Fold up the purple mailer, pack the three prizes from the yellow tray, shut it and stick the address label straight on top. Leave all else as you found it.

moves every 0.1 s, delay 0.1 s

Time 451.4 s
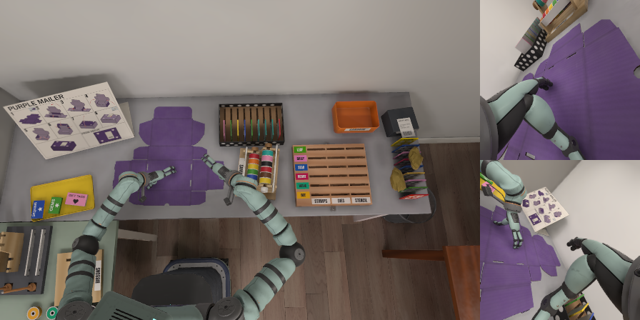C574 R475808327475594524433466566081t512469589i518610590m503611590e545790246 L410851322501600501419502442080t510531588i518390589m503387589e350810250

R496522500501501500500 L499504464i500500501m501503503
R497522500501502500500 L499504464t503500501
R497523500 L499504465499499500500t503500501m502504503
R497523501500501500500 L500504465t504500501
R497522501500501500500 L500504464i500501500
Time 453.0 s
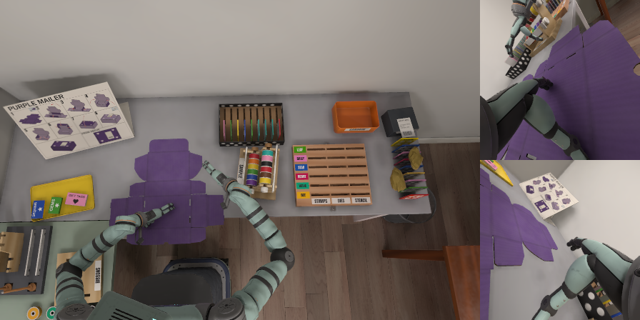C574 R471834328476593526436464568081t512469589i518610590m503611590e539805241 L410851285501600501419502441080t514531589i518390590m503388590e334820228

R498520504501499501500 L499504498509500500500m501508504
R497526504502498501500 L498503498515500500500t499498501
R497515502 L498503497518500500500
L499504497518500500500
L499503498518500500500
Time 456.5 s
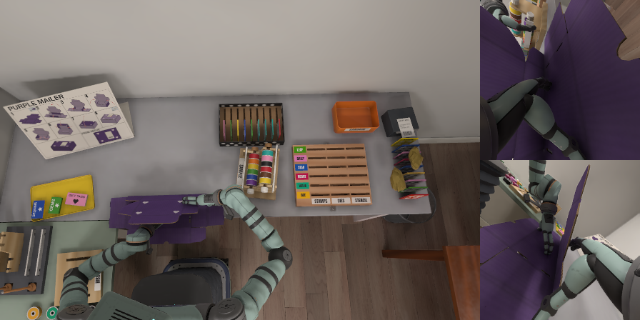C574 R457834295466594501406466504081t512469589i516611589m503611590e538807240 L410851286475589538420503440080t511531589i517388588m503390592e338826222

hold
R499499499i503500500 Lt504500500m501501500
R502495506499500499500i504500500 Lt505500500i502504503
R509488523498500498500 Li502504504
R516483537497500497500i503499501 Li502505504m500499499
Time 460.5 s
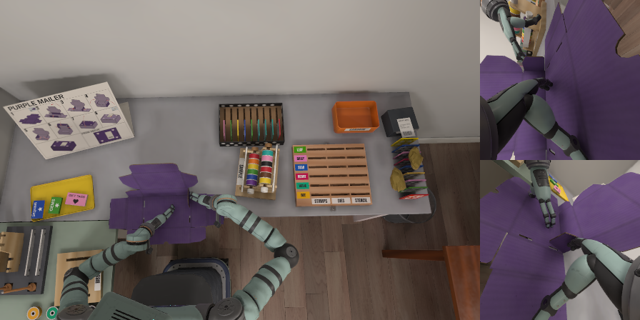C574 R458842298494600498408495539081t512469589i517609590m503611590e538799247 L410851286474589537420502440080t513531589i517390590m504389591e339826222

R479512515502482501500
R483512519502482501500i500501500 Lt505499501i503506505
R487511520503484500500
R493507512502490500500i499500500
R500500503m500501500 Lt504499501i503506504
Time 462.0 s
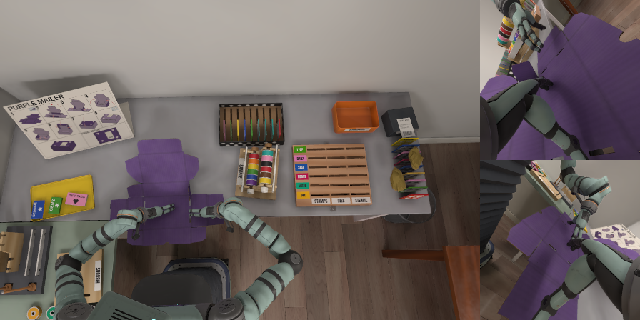C574 R462843281485599501401485505081t512469589i518610590m504611591e548801233 L408849291487599511405491469080t513531589i520390590m504389590e335814237

R486508450499501507500 L495502507490513499500i502506504
R483512451500502509500e503522462 L496503507491513498500i501505504
R482514452501503510500e499525457 L497507506494510494500m500502502
R483516455501503510500e495524456 L497510504497506492500
R484528467500502510500 L498508502499503495500i499503502
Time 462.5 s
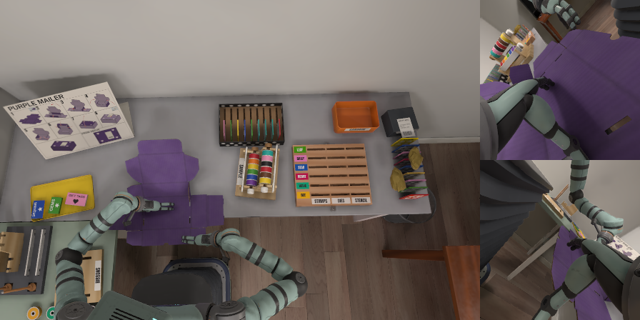C574 R453850254470595503405470509081t512469589i518610590m504611591e549812211 L407851294500600499400500491080t513531589i522392591m504388590e336813240

R486537481500502509500 Lm499502503
R491525493501502506500 Li498502501m500502502
R497508499 Lt498499501i497502501
Li497501501
Li496501500m499503502
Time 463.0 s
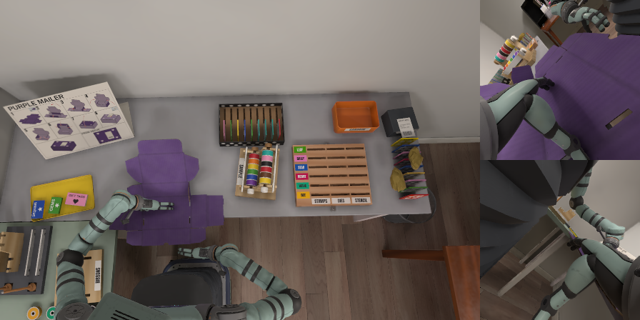C574 R448861247459591505409459511081t512469589i518610590m504611591e545818203 L407851295503600499400502493080t514532588i520392591m504389590e337813240

Lt497499501i496501500
Li496501500
Li497500500
hold
Lt497499502i498499500
Lm499504503
Li499499499
hold
R497508501500500502500
R492526503500500507500 Lt497499501i501499499
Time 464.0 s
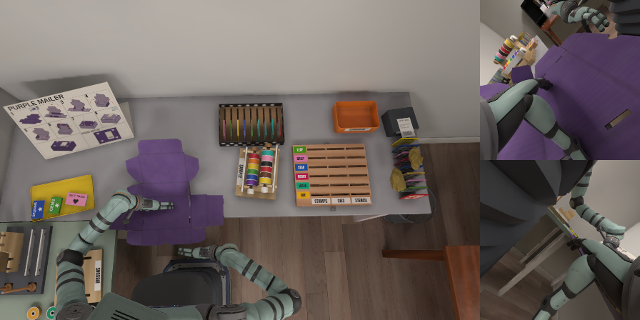C574 R448863247458591505410458511081t512469589i518610590m504611591e545819203 L407851295502600499400502492080t513532589i516390590m503388590e337813240

R489529512501501508500 Lm499505504
R489517527501503505500 Lt496498501
R491501529 Li501500500
R495487517501501500500
R497478505502501498500
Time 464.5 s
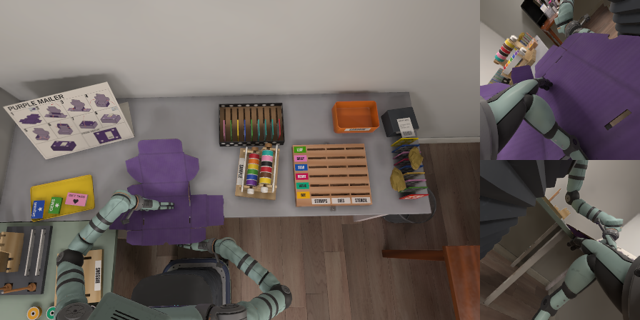C574 R443869257451587507414451513081t512469589i518610590m504610591e538824208 L407851295502600499400502492080t512531588i518390589m503388590e337813240

R498475500504502497500 Lt497498502m500506503
R499474500504502495500e507494503 Lt499498502
R499474502504502493500 Lm500506504
R499474504504502492500m500503498 Lt500498503
R499474506504502491500m499503497 Lt501498503
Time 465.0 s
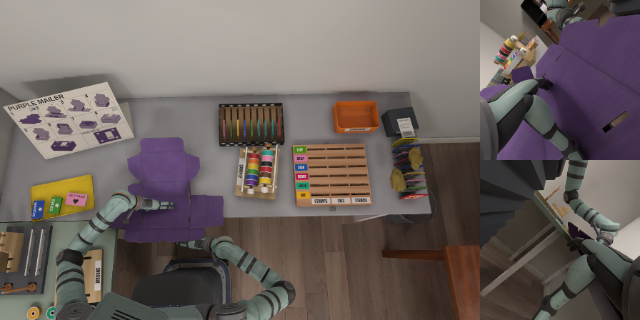C574 R443857258462591515409460513081t512469589i518610590m504609592e541821211 L407851295502600499400502492080t511531588i518390589m503388590e337812240

R499476508503502491500m499504497
R499477510503502491500m498504497 Lm501507504
R499478513503502491500 Lt501498502m502507504
R498480514502502491500m498504497
R498483516502501492500 L498506498t502498502m502508504
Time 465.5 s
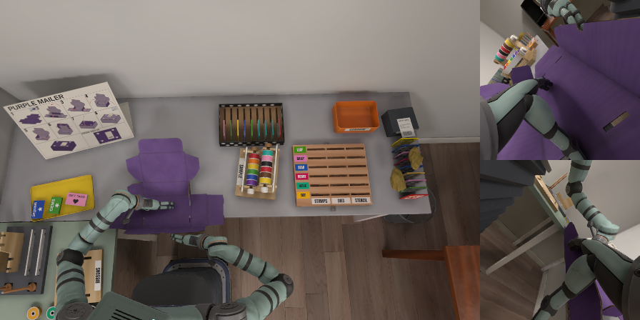C574 R443845265479595522404476514081t512469589i518610590m505609592e538820221 L407851295502600499400502492080t511531589i518390589m502388590e337813240

R498486519501500492500 Lm503508504
R498491522499500493500m496505496
R499496523498501495500 Lt502498502
R499503523497501496500 Lt503498503
R499509522497500498500m494502499e491499511 Lm504508505
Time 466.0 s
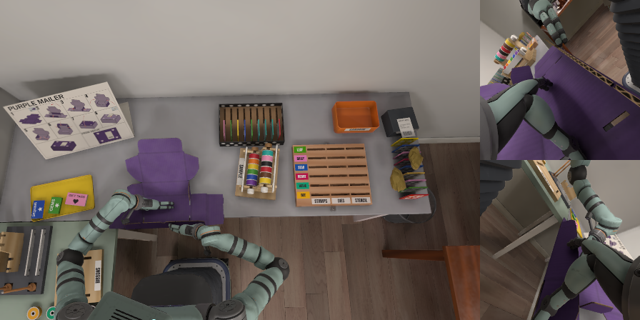C574 R443842275490597521402487514081t512469589i518610590m506613589e534815235 L407851295502600499400502492080t512531589i518390589m502389590e337813240

R500509516497500500500m494501500
R500504508m493500501
R505498495499501500500
R516492480497500500500m492500501 Lm504507504
R526492471495499500500m495498502 Lt503498502m504507504
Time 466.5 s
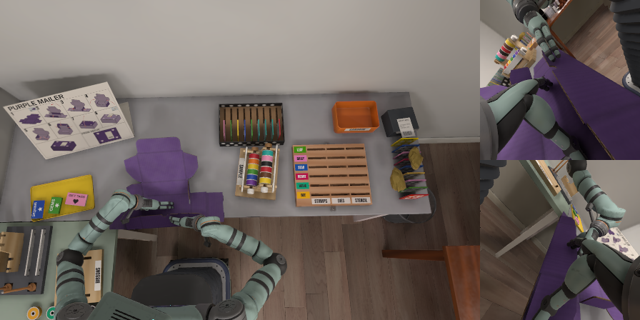C574 R444843278490598518402487513081t512469589i518610590m502614588e536814234 L406851295502600499400502492080t512531589i518390589m503390591e337813240

R531499470495498499500m497497502
R534506472494497499500m498496502
R536511475494496499500m499497502e528484471
R528510482495497499500m502498501
R512505491m505500500
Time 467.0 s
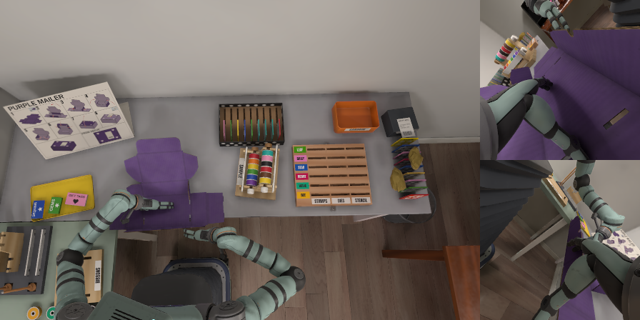C574 R462845263490599509401489509081t512469589i518610590m498610591e551806220 L407851295502600499400502492080t514531589i518390589m505390591e337813240

hold
R500499500 Lm501507504
R500499500 Lt501498501
R506500501499499499500 Lm501506504
R516502503497496499500 Lm500506504
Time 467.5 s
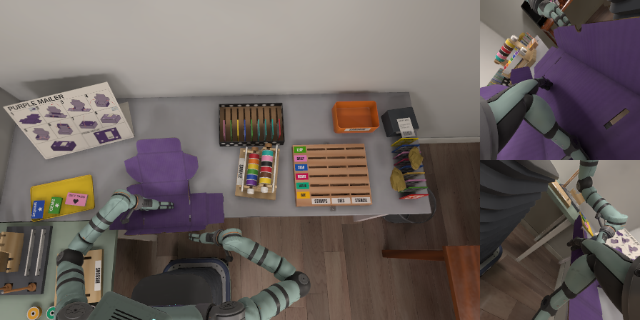C574 R464846262491599507401490509081t512469589i518610590m503611591e553805219 L407851295503600499400502492080t514531589i518390589m505390591e337813240

R523504506495495498500 Lt500498502
R525504506495494498500
R519499510496495499500 Lm500506504
R509491517498498499500
R500488522499500499500
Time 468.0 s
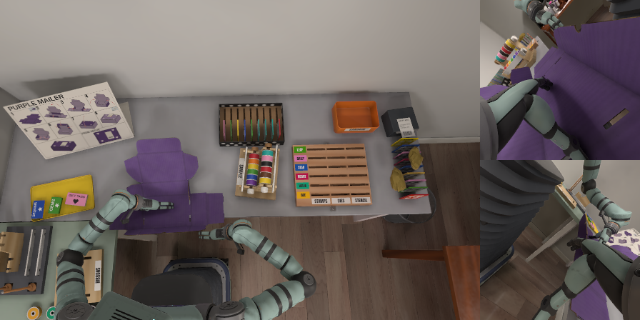C574 R475847266492600499400492500081t512469589i518610590m503611591e556797223 L407851295503600499400503492080t513531588i518390589m504390591e337813240

R495488524499500499500 Lt500498503
R491491524498500500500 Lm500506504
R486496523
R482500519
R478502515499501500500 Lm499505504
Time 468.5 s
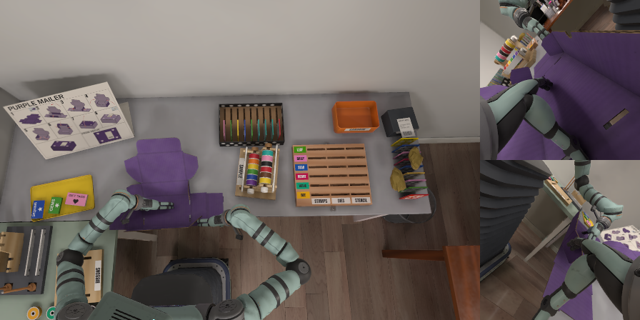C574 R471843279493600497400493500081t512469589i518610590m504610591e549799234 L407851295502600499400502492080t513531589i518390589m504390591e337813240

R475503510 Lt500498502
R474503504499500500500
R474503498m499501499 Lm499505503
R475505492499500500500
R478506486499500500500i500502499
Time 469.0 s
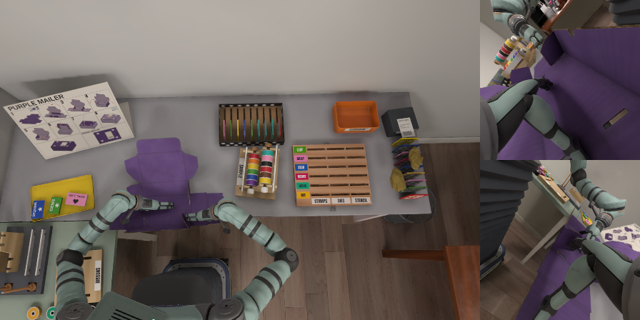C574 R457845281493600495400493500081t512469589i517609590m503611591e540803242 L407851295503600499400502493080t513531589i518390589m504390591e337813240

R482508482499500500500i501502499m501500501e491513497
R488506485499500500500
R494502493 Lt499498501
R505496505
R516488518502500499500
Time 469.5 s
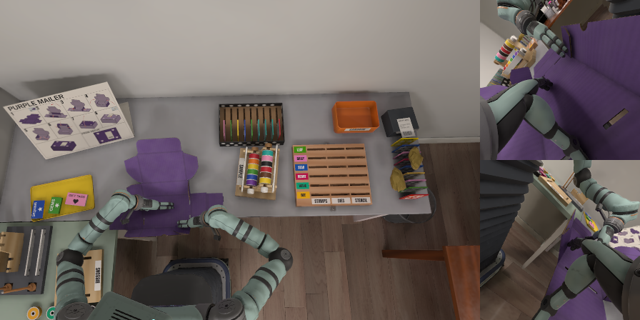C574 R452848276493599493400493501081t512469589i517611589m504611591e538806241 L407851295503600499400502493080t513531588i518390589m504390591e337813240

R526484524503500499500
R533487524502500500500 Lt500498502
R527492518i500499500 L499500499
R512496508 L499491499
R498498511501499498500 L489480497500498502500
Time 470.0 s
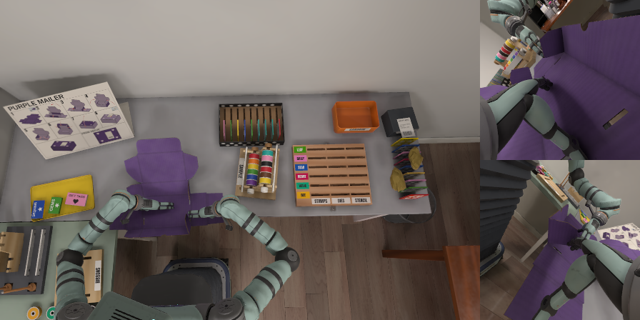C574 R465843287493600496400493501081t512469589i518610590m504611591e543800241 L407850295502600498400502493080t513530589i518390589m503393593e336812240

R488499524503498496500 L472472494500494505500t500500501m500499499
R475500526504498496500 L460472492500489505500t500501499m500496497
R461502513502499497500 L457477492500485503500
R453504502501499497500 L458481492499482502500m500497498
R450506499 L458482492499481502500t500501499e472484476
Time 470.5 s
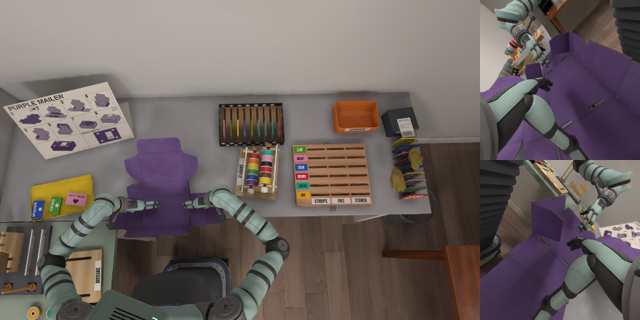C574 R452844296499600499400499498081t512469589i518610589m504611591e528801253 L389838292496600499404496473080t513530589i518390589m503391591e319801232

R451507499 L459483495499482502500e476484476
R452509499501500501500 L461485498499482501500
R463509498 L465490506499482501500
R482507498 L470497519497482500500
R496508499 L476502530496482498500
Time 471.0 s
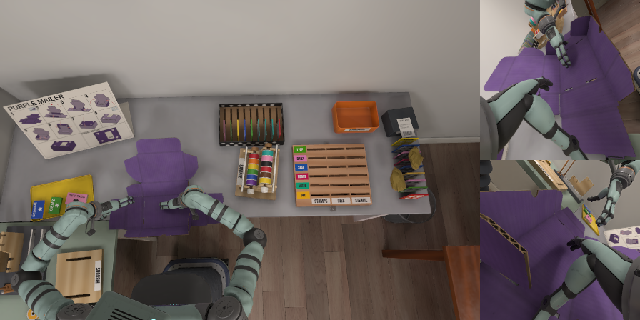C574 R428849296500600499400499497081t512469589i518610589m504611591e512805259 L367831292495600495419493441080t513531589i518390589m503390591e309794223

R501512499 L481507536497482497500
R502510499 L490516536499486497500
R501507499500500500500m499498501 L501528533502493496500
R501506499t501500500 L507528524503499496500
L506515511
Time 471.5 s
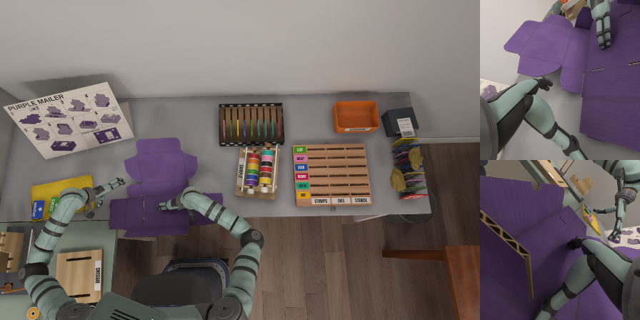C574 R427851296498600500400498497081t512468588i518610589m504612589e511806258 L361840310505600491435497424080t513531589i518390589m503390591e317800231

Rm500497502 L503503503501500500500
Rm499497503
Rt501501501
Ri500500501m499496504
hold
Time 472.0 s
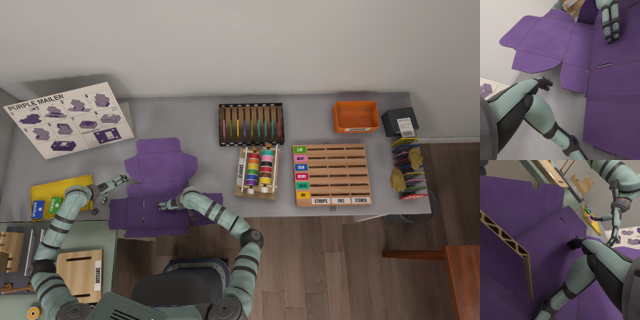C574 R427851296498600500400498497081t512468588i518610590m504612589e511806258 L362843312505600493435498424080t513531589i518390589m503390591e318801231

L502499501
Rm499495503
Rm499495504 L501499501
Rt501501502
Rm499494504
L502500499
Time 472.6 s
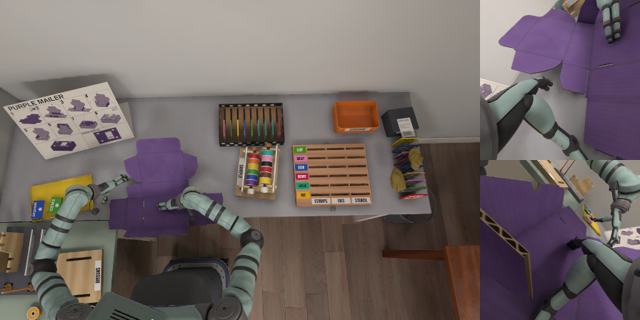C574 R427851296498600500400498497081t512468589i518610590m503612590e511807258 L362843313505600493434498424080t513531589i518390589m503390591e318801231

Rt502501502 L508505494
Ri500500499 L513509488501501500500
Rm499493504 L508500482502504500500
L502489477502507499500e489500484
Rm499493505 L504486474502509499500e489498484
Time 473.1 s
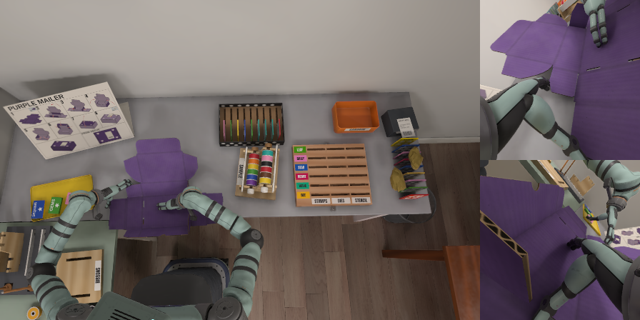C574 R427851296498600500400498496081t513468589i518610589m504612590e511807258 L366843305505600495430500428080t513531589i516389588m503390591e316803226

L510489474502512499500i502502502e492498487
Rm499493505 L519494478502514499500
Rm499492505 L525500483502516500500
L526505493502518500500i504501502
L525506502502518500500
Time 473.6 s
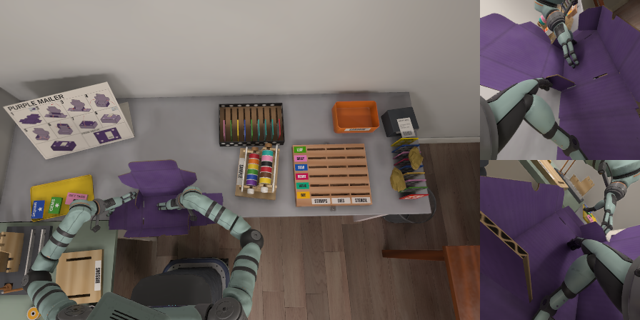C574 R427851296498600500400498496081t513469589i518610589m504612590e511807258 L375841296506600499414505449080t513531589i517391591m503390591e316804224

L523509510502518500500i504499500
L520513515502518500500i500500499
Rm499491505 L515514518503518500500i499500499m501498500
Rt501502501 L510512518503516500500i498499499
L506507511501510500500
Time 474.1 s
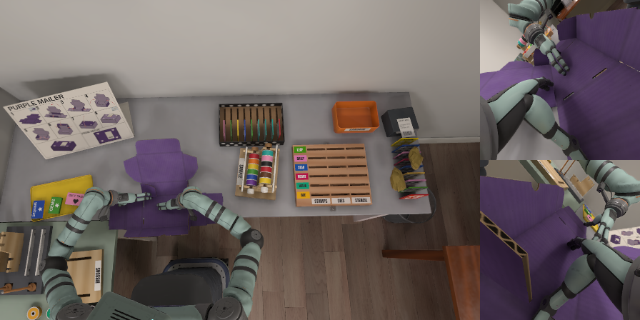C574 R427851296498600500400498496081t513469589i518610589m503612590e511807258 L384848304507600501402507481080t513531589i519390590m504389591e327808236

L500500503
Rm500491505 L487487497m499500500
L473475494
Rm500490505 L464481493
L461491491
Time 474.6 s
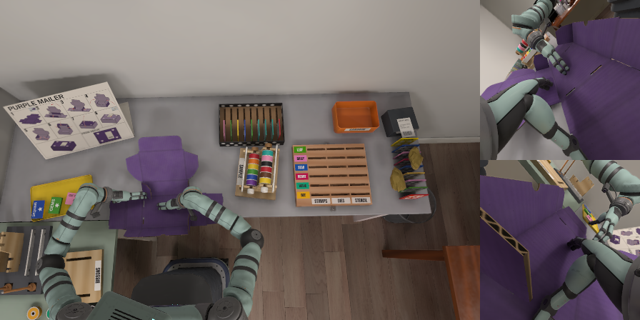C574 R427851296498600500400498497081t513468588i518610589m503611590e511807258 L374842303507600501402507484080t513531589i518390590m504389591e321803234

L475488477501500500500m500501500
L493482461502500500500
Rt501502503 L503481454502499501500e478494463
L507484452502499500500
Rt501502503 L512491452503499498500
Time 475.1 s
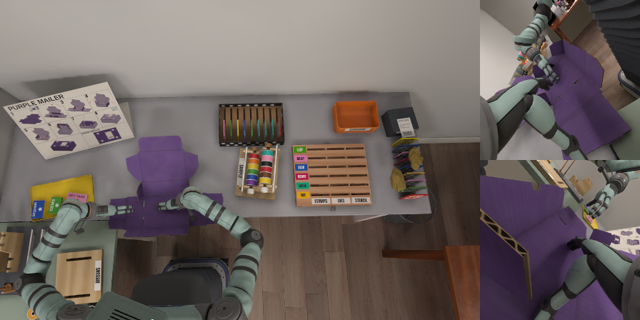C574 R427851296498600500400498497081t513468588i518610589m503611590e511807258 L369834283506600506402507483080t513531589i518390590m503390591e309799216

Rm501490506 L517497452504498497500
L519499452504497496500
R502506499500501498500 L520501454504497496500e499508458
R500502497499503492500m501489506 L524509461505497497500e507519461
R499497496499505486500m500489506 L529518470506496497500
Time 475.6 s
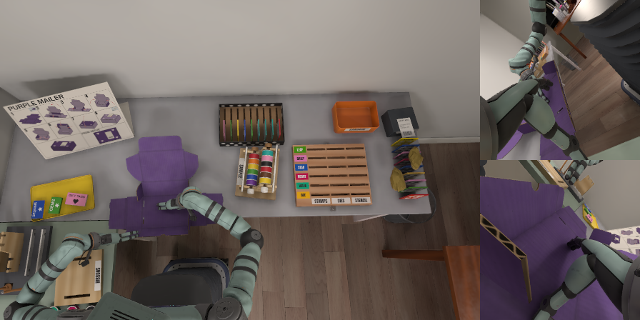C574 R427851295502600500400502499081t513470590i518610589m503611590e510805259 L380835258511598516403515478080t513531589i518390590m503390591e307803192

R498495496499505482500t500501500 L533526482507495496500
R497494496498505480500t499499499 L533528492507495497500
R498494496498507480500t499499498 L522515504504497499500
R498495496498508481500 L510500515
R497497495498511484500t500499499 L505493519e504506522
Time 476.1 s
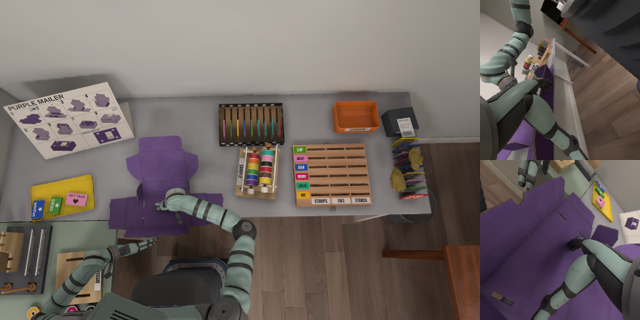C574 R425845293530595496405530510081t513470589i518610589m504608591e501794267 L393845257514596525406520474080t513531589i518390590m504390591e318817187

R498498494497514486500m500493505 L504492519
R498499492496515487500m500496504 L503493520
R497499492496515488500m500498504e480491505 L502493519m499500500
R497500492496515488500m501500503 L501495511
R497500492496516489500m501501502
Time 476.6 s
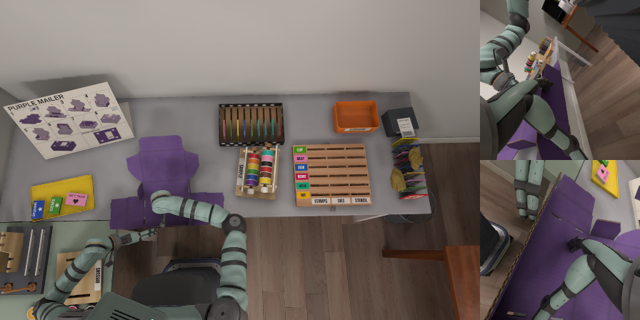C574 R422842289545587480420549535081t513469589i518610589m503605593e493788271 L394842266514596525406520474080t513531589i518390590m505390591e319818197

R497501491496517492500m501502501
R497503491497517495500m501503501 Lm498498499
R497504491498517496500m501504500
R497504491498518497500m502506500 Lm497498499
R497504492497518498500m502506499
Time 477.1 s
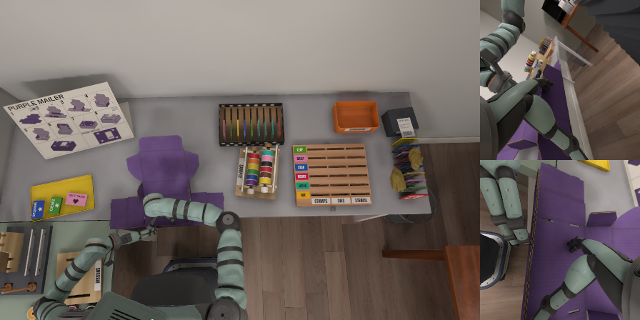C574 R419841286539585466436552557081t513469589i518610589m503606593e489784272 L394842266514596525406520474080t513531589i518390590m504390591e319818197

R497505492497517498500m502507498 L500499501
R500509492501510501500m502507498
R504511493505503504500m502507498
R504510495502500503500m502507498 L501499500
Rm502507498 Lm498498499
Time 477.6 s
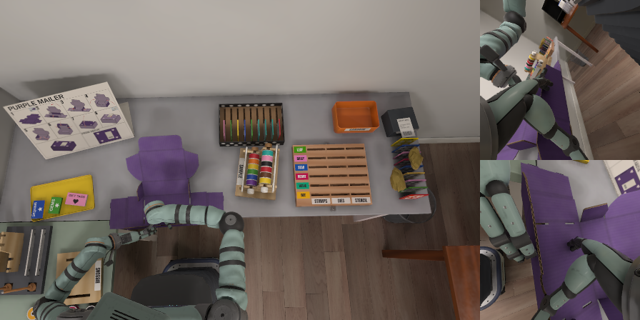C574 R418842283528590466443544570081t514469589i518610589m503609592e493785272 L394842266514596525406520474080t513531589i518390590m504390591e319818197

hold
hold
Rt499500500 L485501496494504502500
Rm502507497 L469503492488508504500
Rt498500500 L459506495488508504500e477471502
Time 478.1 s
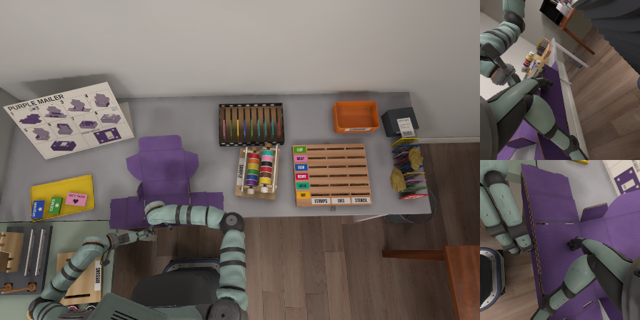C574 R418842283528590466443544570081t514468589i518610589m503611591e493785272 L387843264512598516404516478080t513531589i518390590m502388590e313811199

Rt497501500 L454509499490506504500m501501501e483476498
L452510502492505504500m502501501e486478499
Rm502503500 L455509506493505503500e489482504
Rt497501501m502502501 L472502515494504502500m501501500e495490516
Rm502501502 L490495525496502501500
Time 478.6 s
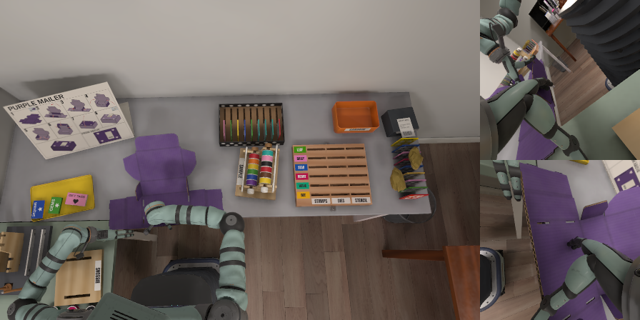C574 R418843283528590466443544570081t514468588i518610589m503614588e493786272 L364847266508600501401508487080t513531589i518390590m504389591e307802201

Rt497501501m502500502 L502496528497501501500
Rm502499502 L509499527497501500500
Rm502499502 L516502524497501500500
Rm502498502 L521504519497500500500m498500500
Rt497501501m502498503 L525503513498501500500
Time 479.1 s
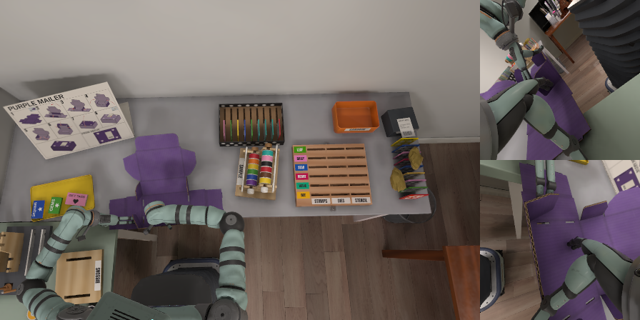C574 R418842283528590466443544570081t513469589i518610589m503614589e493786272 L370848280508599494401508489080t513531589i518390590m504390591e312804217

Rm502497503 L528502508498501500500
L529501501497501500500m499499500
Rm502496504 L528501494497501500500m500499500
L525500487497501500500
Rm502495504 L521499483497501500500i500499499m501500500
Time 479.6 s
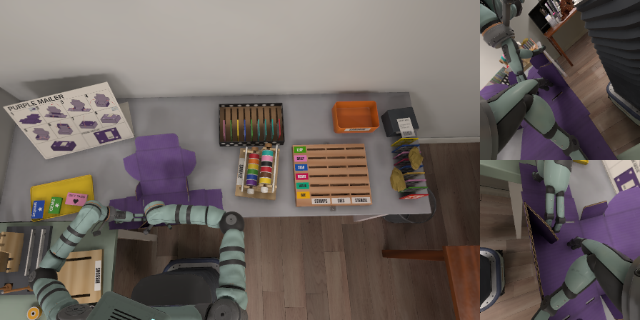C574 R418843283528590466443544570081t513469589i518610589m504614589e493786272 L384849279508599489401507491080t513531589i517391590m503389591e318807224

L513499488
Rm502494505 L502498497
Rm501494505 L486494508502498501500i502498498
Rt497501500m501493505 L472488515504494502500
L464484510500491503500i502499499e485485490
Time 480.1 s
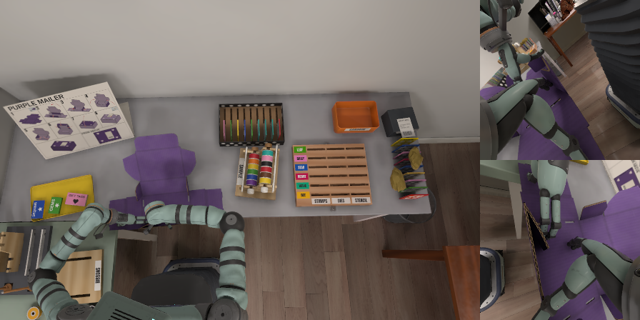C574 R418842283528590466443544569081t513469589i518610589m504613590e493786272 L381847279507599490401506487080t513531589i518390589m504389591e315805222

Rm501493505 L463483502496488503500i501500500
Rm501493505 L474484501493486501500i500501501
Rt498501501m501492505 L488485502491485499500
Rm501492506 L495485505490485498500
Rt499501502 L497486506490485498500
